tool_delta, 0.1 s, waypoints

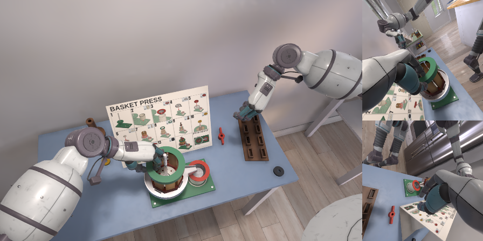R 255 753 551, -38 92 13, -42 -4 -91, 17, tips 21 39 154, 30 77 154, 6 77 155. L -90 778 330, 18 98 1, -94 17 -29, 20, tips 21 -39 153, 30 -76 154, 6 -81 154. Base. Camera 1018, 2 83 56, 100 -3 0

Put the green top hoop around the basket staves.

R501500500500500500500t500500500i500500500m500500500 L499501504500500500485t501479493i499515495m500506497 B500500500
